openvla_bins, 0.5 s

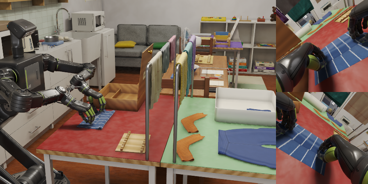R -271 156 1897, 26 89 36, 96 -19 -21, 12, tips 15 33 124, 21 61 126, 4 60 125, -13 61 122, -27 62 109. L -236 109 2041, 22 97 12, -92 17 34, 12, tips 15 -33 124, 21 -60 125, 4 -60 125, -13 -61 122, -28 -63 109. Base. Camera 1527, -1 -95 -30

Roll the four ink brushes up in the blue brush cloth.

119 127 129 129 129 125 34 128 128 128 128 128 128 128 129 128 128 128 128 128 129 128 120 127 130 127 128 125 33 128 128 128 128 128 128 128 128 128 128 128 128 128 128 128 128 128 128
